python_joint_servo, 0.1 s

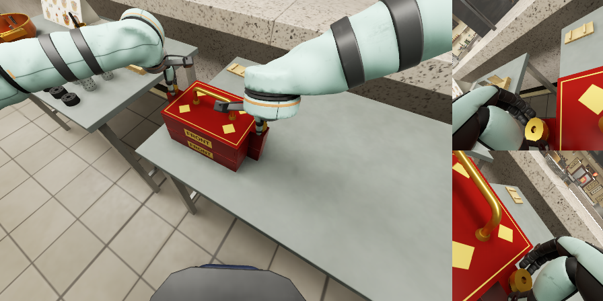R joints 139 44 -117 118 -126 78 -82, 507 -68 138, 0 0 -100, 96 -29 0, 32, tips 11 17 105, 20 61 105, 6 61 105. L joints 96 59 -72 95 86 -91 101, 645 181 139, 1 -1 -100, -97 -22 0, 32, tips 14 -17 104, 20 -63 106, 5 -61 105. Torso joints 155. Base. Camera 202 1 473, 56 3 -83, 4 -100 -1
right.servo_j([2.419, 0.770, -2.035, 2.057, -2.195, 1.358, -1.424])
right.gripper.move(0.032)
right.move_thumb(0.011, 0.017, 0.105)
right.move_index(0.020, 0.061, 0.105)
right.move_middle(0.006, 0.061, 0.105)
left.servo_j([1.675, 1.031, -1.263, 1.651, 1.506, -1.594, 1.769])
left.gripper.move(0.032)
left.move_thumb(0.014, -0.017, 0.104)
left.move_index(0.020, -0.063, 0.106)
left.move_middle(0.005, -0.061, 0.105)
torso.move(0.155)
base.move(0.000, 0.000, 0.000)

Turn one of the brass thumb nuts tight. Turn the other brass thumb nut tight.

right.servo_j([2.419, 0.774, -2.033, 2.059, -2.193, 1.359, -1.421])
right.move_thumb(0.013, 0.017, 0.104)
right.move_index(0.020, 0.062, 0.105)
right.move_middle(0.006, 0.062, 0.105)
left.servo_j([1.677, 1.029, -1.264, 1.651, 1.509, -1.598, 1.765])
left.move_thumb(0.013, -0.017, 0.104)
left.move_index(0.020, -0.062, 0.106)
left.move_middle(0.006, -0.062, 0.105)
base.move(0.000, 0.000, -0.001)
